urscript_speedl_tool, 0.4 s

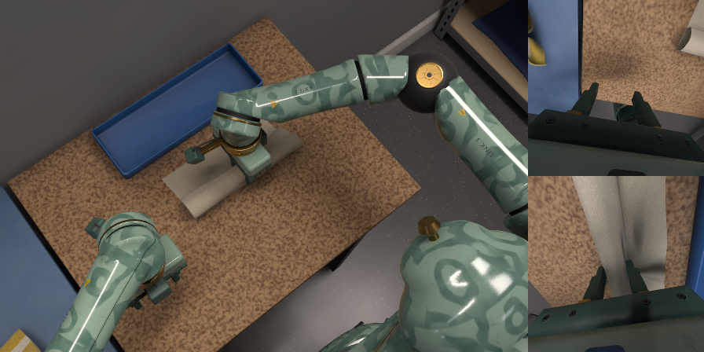R 30 1105 420, 7 100 -6, -60 9 79, 36. L -110 1005 180, 5 100 -6, 79 0 61, 61. Base. Camera 1138, 6 94 35, 100 -6 0

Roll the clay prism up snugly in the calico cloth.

speedl(in_tool([0.001, 0.009, 0.001, 0.75, 0.01, 0.01]), a=5) # right
rq_move(135) # right
speedl(in_tool([0.000, 0.000, 0.000, 0.00, 0.00, 0.00]), a=5) # left
rq_move(115) # left
set_base([0.000, 0.000, 0.000])
